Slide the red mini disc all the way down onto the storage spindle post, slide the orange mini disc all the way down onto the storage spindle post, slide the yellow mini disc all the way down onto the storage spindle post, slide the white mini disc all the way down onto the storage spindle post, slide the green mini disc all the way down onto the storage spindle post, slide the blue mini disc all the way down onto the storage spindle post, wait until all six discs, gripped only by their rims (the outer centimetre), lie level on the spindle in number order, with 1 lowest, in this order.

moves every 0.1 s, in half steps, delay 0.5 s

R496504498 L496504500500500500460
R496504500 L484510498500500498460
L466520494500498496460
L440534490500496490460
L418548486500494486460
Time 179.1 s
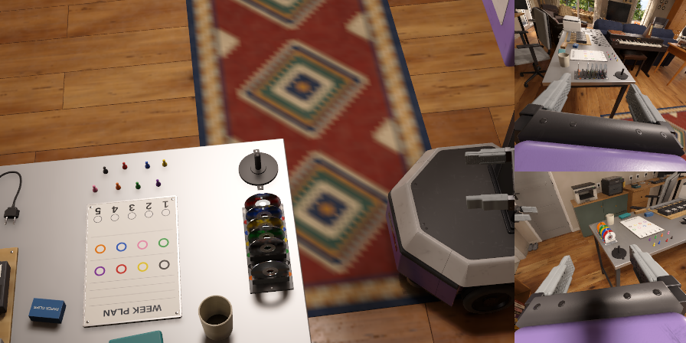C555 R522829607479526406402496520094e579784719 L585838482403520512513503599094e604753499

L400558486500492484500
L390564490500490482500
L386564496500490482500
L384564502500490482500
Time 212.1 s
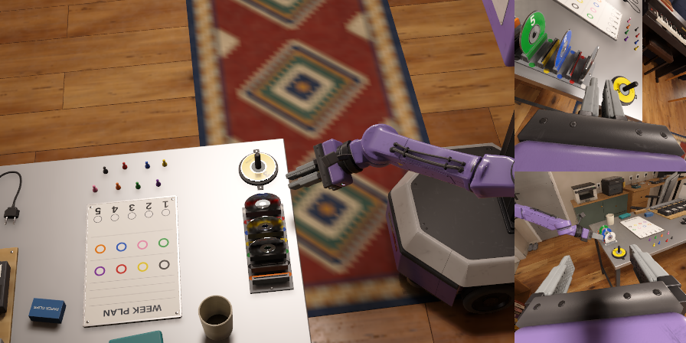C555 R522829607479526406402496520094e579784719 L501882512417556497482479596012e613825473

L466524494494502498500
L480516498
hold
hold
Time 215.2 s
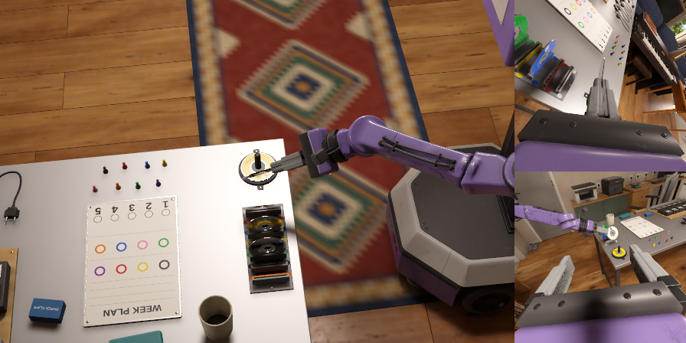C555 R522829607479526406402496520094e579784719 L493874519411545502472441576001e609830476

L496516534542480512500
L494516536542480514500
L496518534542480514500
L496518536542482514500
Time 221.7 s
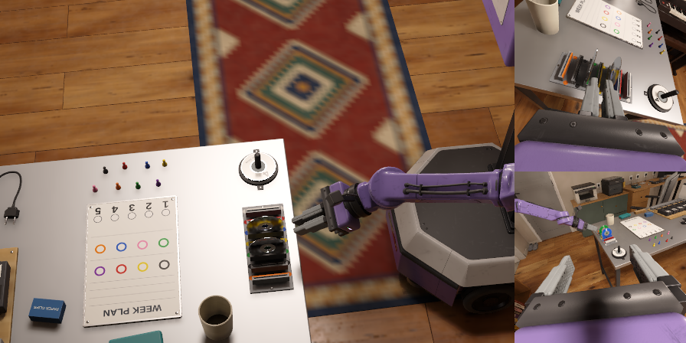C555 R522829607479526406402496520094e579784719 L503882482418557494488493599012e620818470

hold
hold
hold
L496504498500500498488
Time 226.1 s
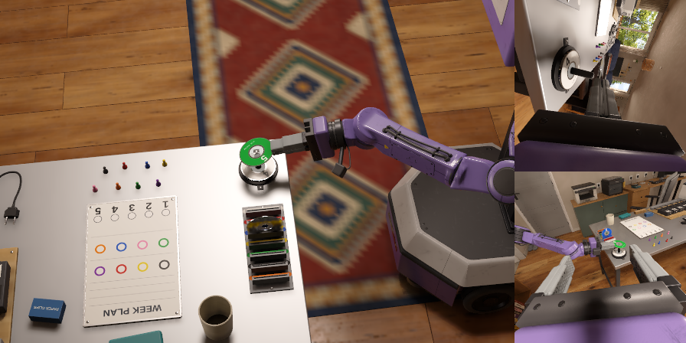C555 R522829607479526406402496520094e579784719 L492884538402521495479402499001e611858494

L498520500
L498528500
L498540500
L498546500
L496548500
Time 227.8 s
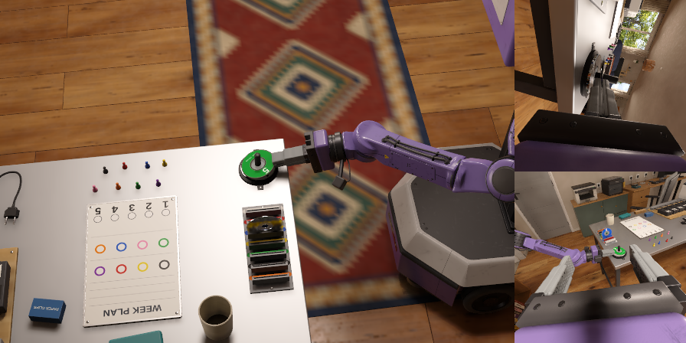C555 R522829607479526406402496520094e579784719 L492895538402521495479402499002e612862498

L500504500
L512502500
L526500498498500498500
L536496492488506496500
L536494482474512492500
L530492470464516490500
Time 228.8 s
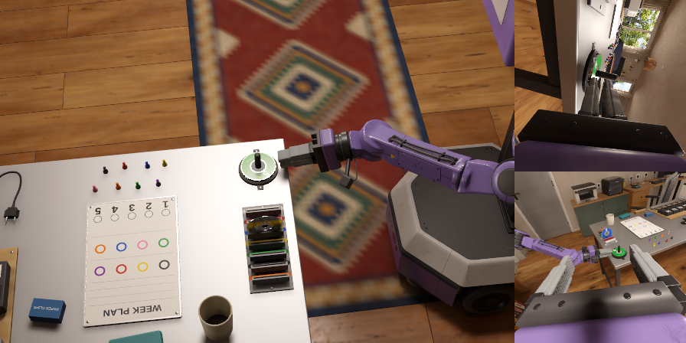C555 R522829607479526406402496520094e579784719 L499894537403523497476403509012e615859494

L502486450460518488500
L502488450460518488500
L500488450460518486500
L500488450460518486500
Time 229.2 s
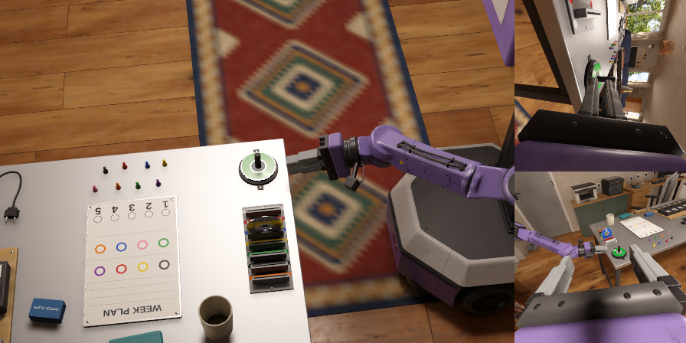C555 R522829607479526406402496520094e579784719 L501891530404529500472409531012e616850484

L500488450460516486500
L500488450460518488500
L500488450460518488500
L500486450460518488500
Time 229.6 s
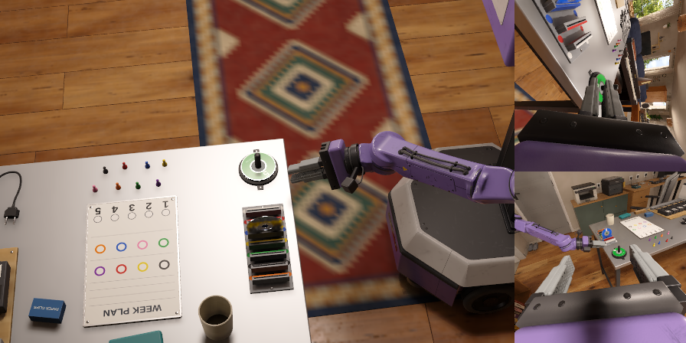C555 R522829607479526406402496520094e579784719 L502889522407536502471421554012e616840478

L500486450460518486500
L500488452460518486500
L498488450460518486500
L498490450460518488500
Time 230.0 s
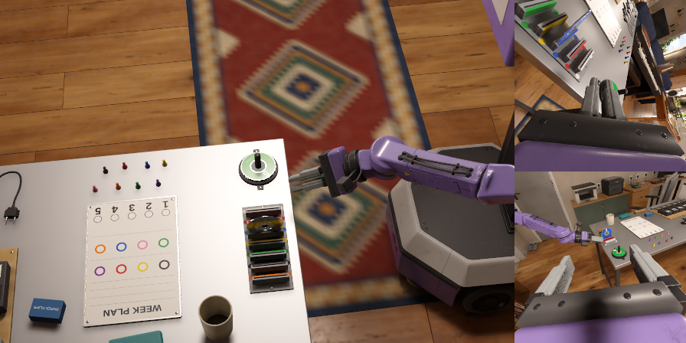C555 R522829607479526406402496520094e579784719 L503886513410544502472439574012e617831474

L494490450460518488500
L490494450460518488500
L484500452460516488500
L472512458464516488500
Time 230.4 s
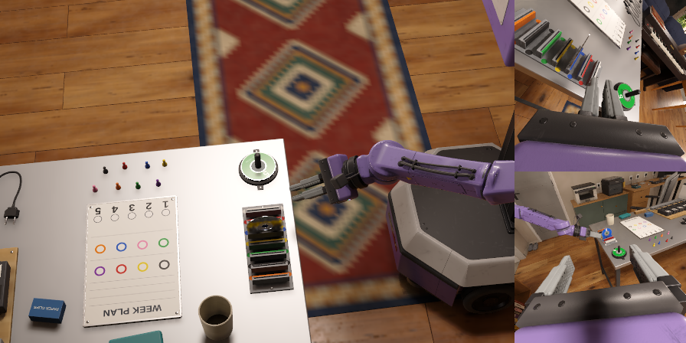C555 R522829607479526406402496520094e579784719 L504883504415552500478464591012e618824471

L462522468468514490500
L456528480480510492500e480516508
L460530490490504496500
L472522494
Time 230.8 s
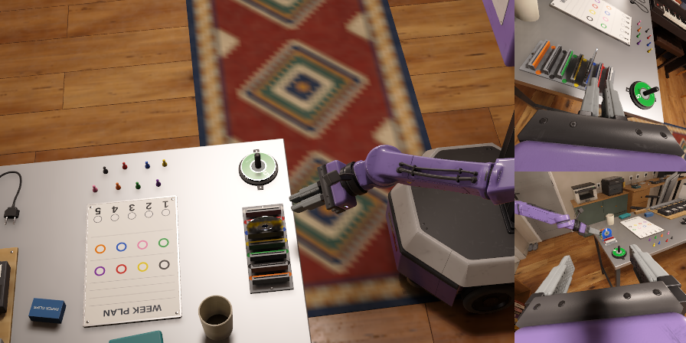C555 R522829607479526406402496520094e579784719 L503882497418557496485485598012e618820471

hold
hold
hold
hold
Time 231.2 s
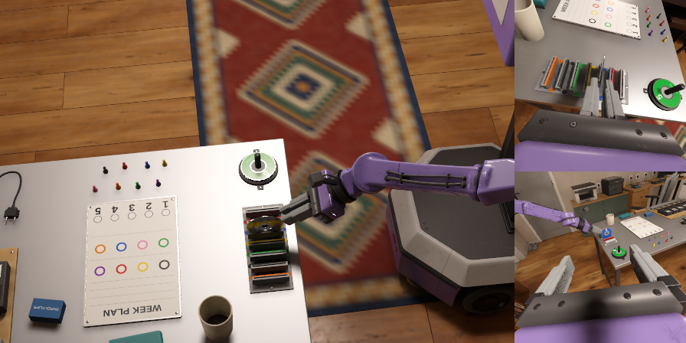C555 R521829607479526406402496520094e579784719 L497885492420560493491499600012e612823473

L496504500500500500488
hold
hold
hold
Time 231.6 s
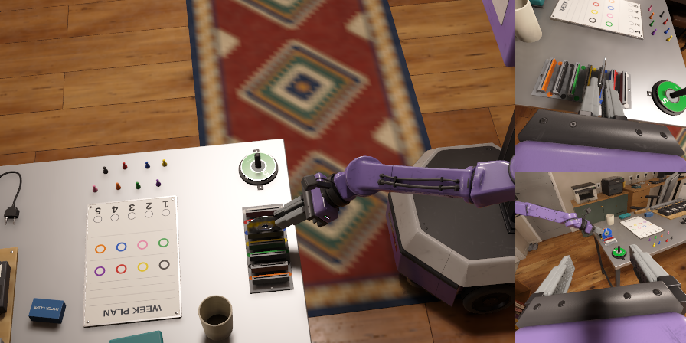C555 R522829607479526406402496520094e579784719 L495886492420560493491500600012e611824473

hold
hold
hold
hold
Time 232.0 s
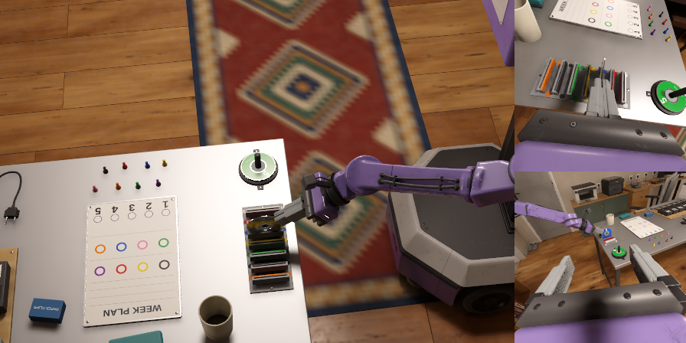C555 R522829608479526406402496520094e579784719 L495886493420560493491499600001e611824473

L496498496
L496472496
L496442496500498500500
L498428502508494502500
L498436510520490506500
L496458524532486510500
L492476536538484512500
L494494544542482512500
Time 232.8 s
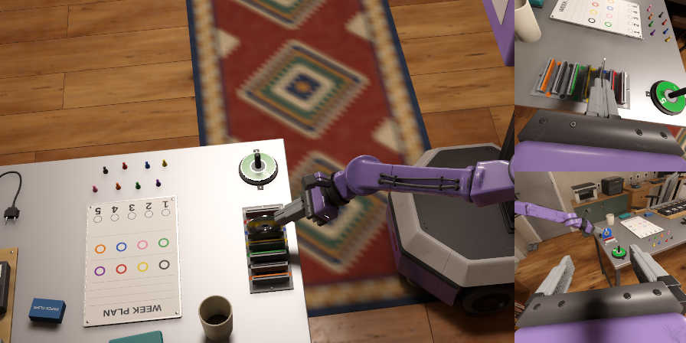C555 R521829607479526406402496520094e579784719 L495884492420560493491499600001e612822473

L494502548542482512500
L494506548542482514500
L494508550542482514500
L494510550542482514500
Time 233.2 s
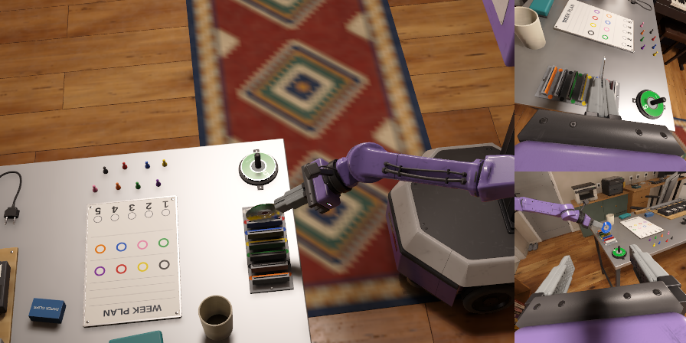C555 R522829607479526406402496520094e579784719 L495873495418557496484483597001e614820471

L494510550542482512500
L494512548542480512500
L494512550542480512500e512538510
L494512550544480514500e512542512
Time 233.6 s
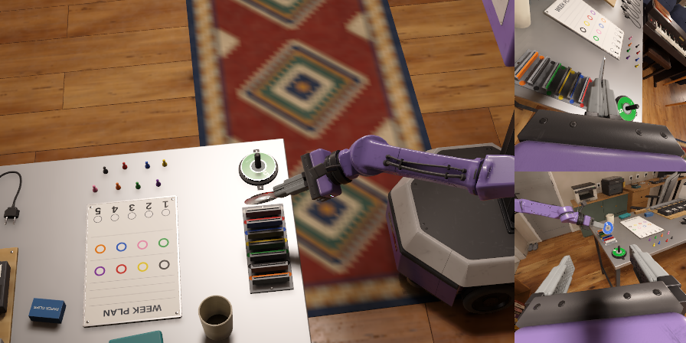C555 R522829607479526406402496520094e579784719 L495873503414551500477461589001e613823472

L494512550544482514500e512544514
L492512550542482514500
L492512550542482512500
L494514552542480512500e502538520
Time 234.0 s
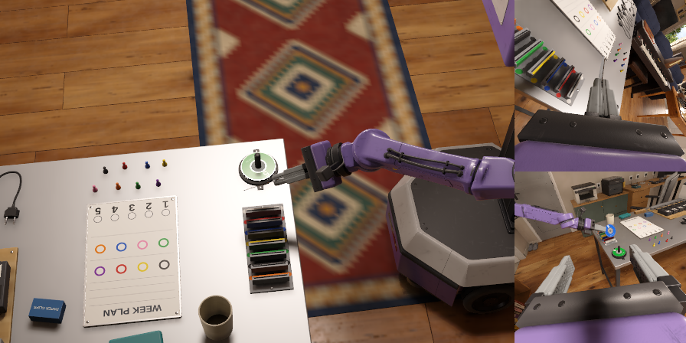C555 R522829607479526406402496520094e579784719 L494874511410544502471439574001e613829474

L494514552542480514500e502540522
L494516552542480514500
L494518552542482514500
L494522550542482512500
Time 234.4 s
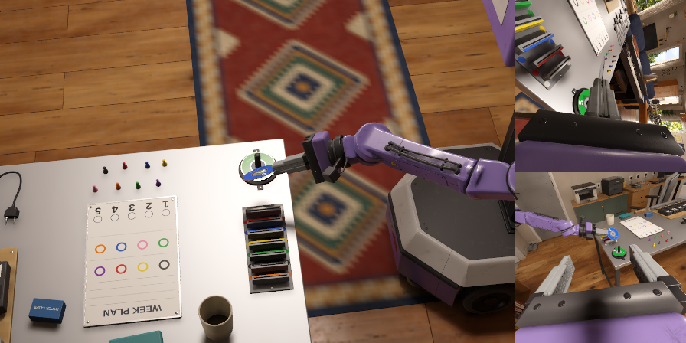C555 R522829607479526406402496520094e579784719 L493876521406535502470418549001e612838478

L494528548540482512500
L494534538534484510500
L496540528524488508500
L496532514514494504500
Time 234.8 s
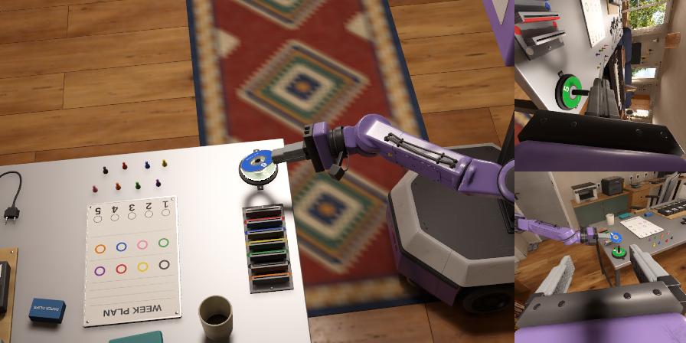C555 R522829607479526406402496520094e579784719 L493877529404528499473408527001e611847484

L498520506
hold
hold
hold
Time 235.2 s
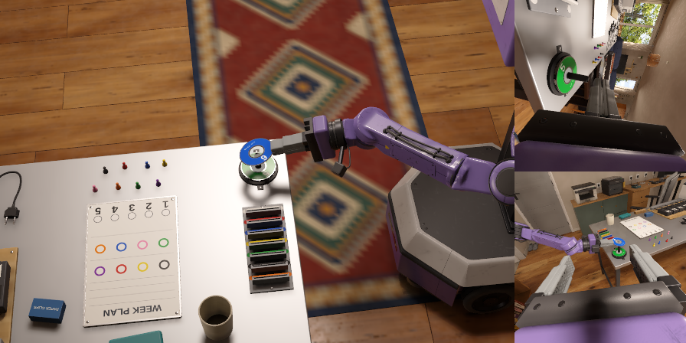C555 R522829607479526406402496520094e579784719 L492882537403522495478403503001e610857492

L498508500
L498512500
L498520500
L498530500
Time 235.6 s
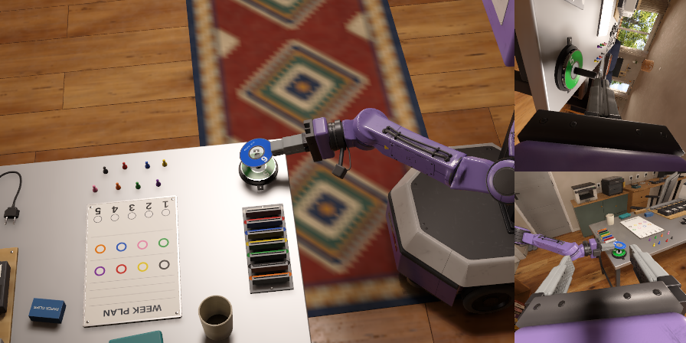C555 R522829607479526406402496520094e579784719 L492884538402521494479402498001e611858494

L498540500
L498546500
L496546500
L496540500
L496526500
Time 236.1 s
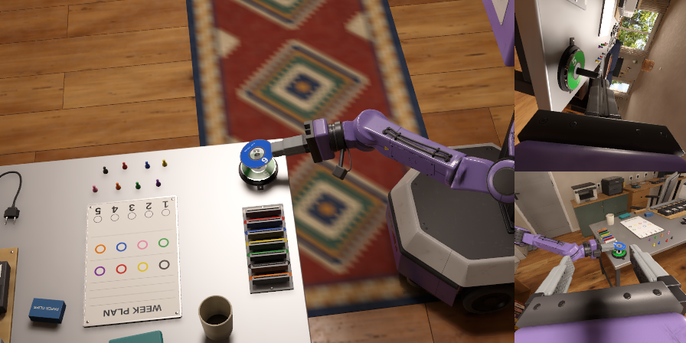C555 R522829607479526406402496520094e579784719 L492887538402521494479402499001e611859495

hold
hold
hold
L498506500500500500514
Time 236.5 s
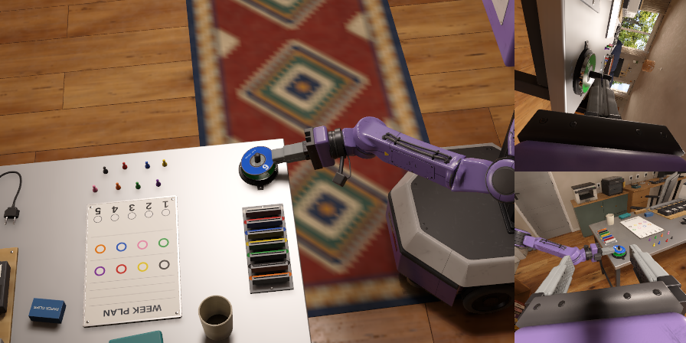C555 R522829607479526406402496520094e579784719 L492893538402521494479402499001e611861497

L498506500500500500511
hold
L496504498
hold
hold
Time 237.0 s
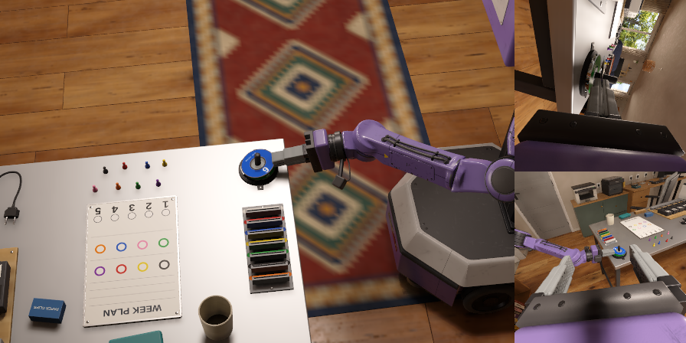C555 R522829607479526406402496520094e579784719 L492895538402521494479402499005e611861497

L504502500
L518502500e528498488
L536496502494502498500
L556486502486506496500
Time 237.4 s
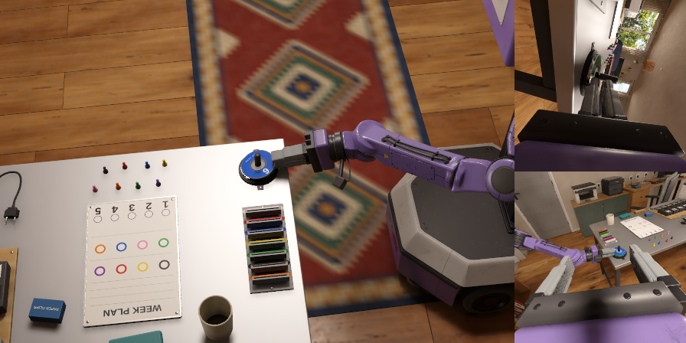C555 R522829607479526406402496520094e579784719 L492895538402521494479402499012e611861498

L566470504476510494500
L568454504468514490500
L562442504464516488500
L554434504464516488500
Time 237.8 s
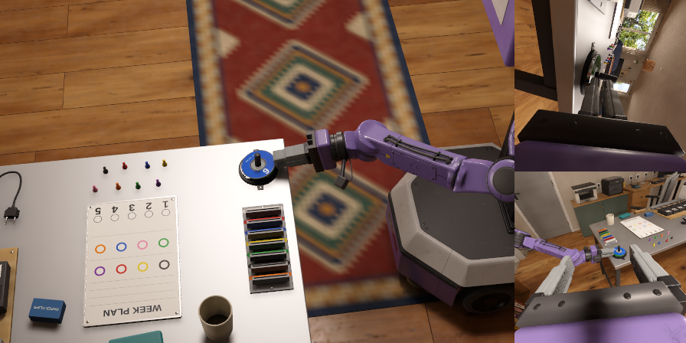C555 R522829607479526406402496520094e579784719 L496894538402521495478402500012e614861497

L546438504468514490500
L534448502474512492500
L522466500482508494500
L510484500
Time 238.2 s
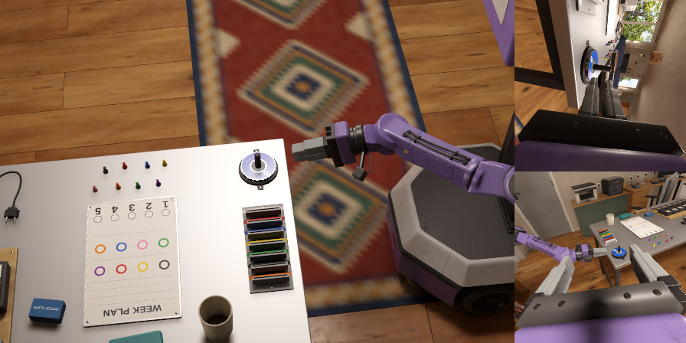C555 R522829607479526406402496520094e579784719 L508885539404526498474406520012e619853487

hold
hold
hold
hold
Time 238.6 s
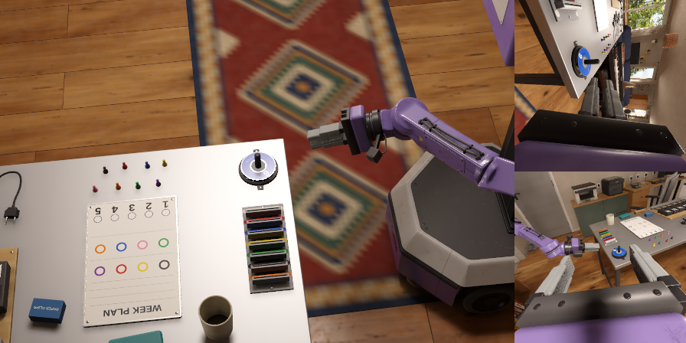C555 R522829607479526406402496520094e579784719 L514877539405530500471410534012e620844480

hold
hold
hold
hold
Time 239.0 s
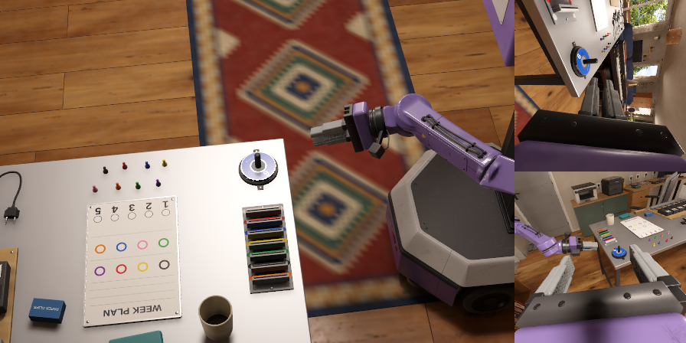C555 R522829607479526406402496520094e579784719 L515876539405531500471411536012e620843479

hold
hold
hold
hold
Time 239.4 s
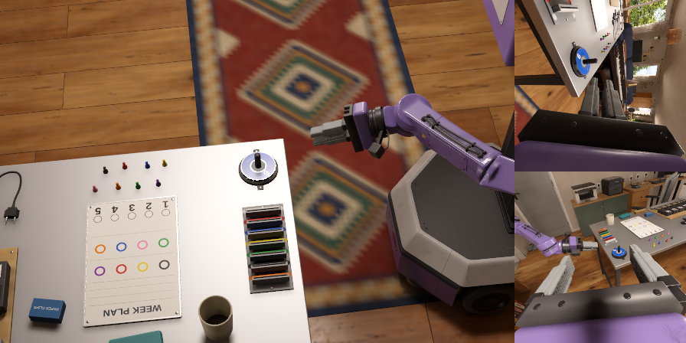C555 R522829607479526406402496520094e579784719 L515876539405531500471411536012e620843479

hold
hold
hold
hold
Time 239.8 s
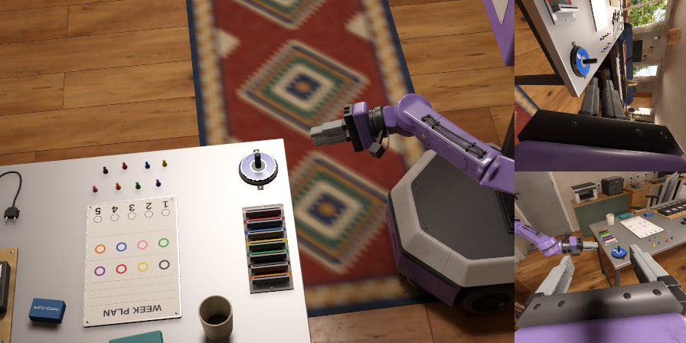C555 R522829607479526406402496520094e579784719 L515876539405531500471411536012e620843479

hold
hold
hold
hold
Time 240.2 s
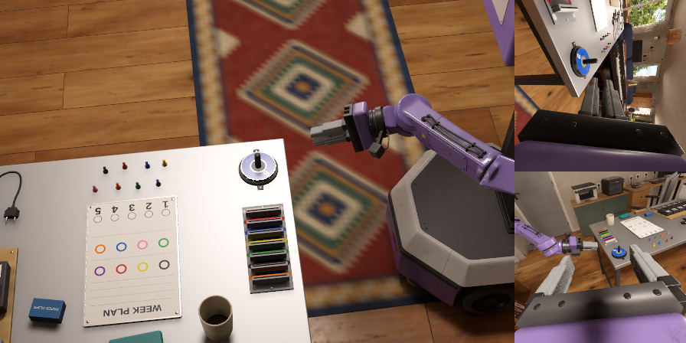C555 R522829607479526406402496520094e579784719 L515876539405531500471411536012e620843479

done
